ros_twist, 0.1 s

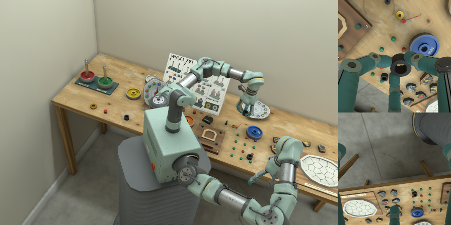R 355 -327 313, 0 0 -100, -17 99 0, 142, tips 0 -82 147, 71 41 147, -71 41 147. L 564 197 186, 0 0 -100, 80 60 0, 25, tips 0 24 146, 12 -7 142, -21 -12 146. Base. Camera -388 -838 1409, 30 65 -70, 94 -33 10

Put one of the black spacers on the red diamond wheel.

right_twist: {linear: {x: 0.000, y: 0.000, z: 0.000}, angular: {x: 0.00, y: 0.00, z: 0.00}}
right_gripper: {position: 0.142}
right_thumb: {thumb_x: 0.000, thumb_y: 0.000, thumb_z: 0.000}
right_index: {index_x: 0.000, index_y: 0.000, index_z: 0.000}
right_middle: {middle_x: 0.000, middle_y: 0.000, middle_z: 0.000}
left_twist: {linear: {x: -0.018, y: 0.057, z: 0.045}, angular: {x: 0.00, y: 0.00, z: 0.70}}
left_gripper: {position: 0.010}
left_thumb: {thumb_x: 0.000, thumb_y: 0.000, thumb_z: 0.000}
left_index: {index_x: 0.000, index_y: 0.000, index_z: 0.000}
left_middle: {middle_x: 0.000, middle_y: 0.000, middle_z: 0.000}
cmd_vel: {linear: {x: 0.000, y: 0.000}, angular: {z: 0.00}}
